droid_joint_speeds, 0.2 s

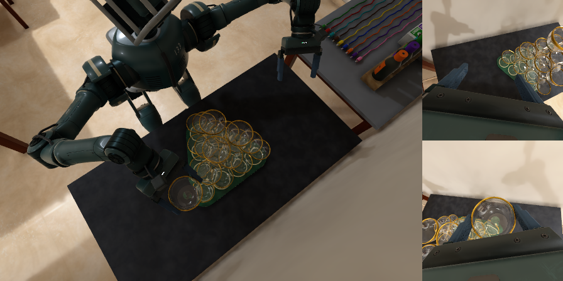R joints 121 46 -83 87 -88 79 25, 572 -210 419, 67 23 -71, 33 -95 0, 87. L joints 131 72 -95 103 -71 80 5, 468 310 363, 55 -34 -77, -52 -85 1, 104. Torso joints 258. Base. Camera 665 -207 1044, -26 21 -94, 61 79 1

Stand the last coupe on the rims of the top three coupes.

[0.21, -0.39, 0.17, -0.18, 0.22, 0.24, 0.02, 0.26, 0.01, 0.10, 0.02, -0.01, -0.01, 0.03, -0.05, 0.06, 0.000, 0.000, 0.000, 0.00]
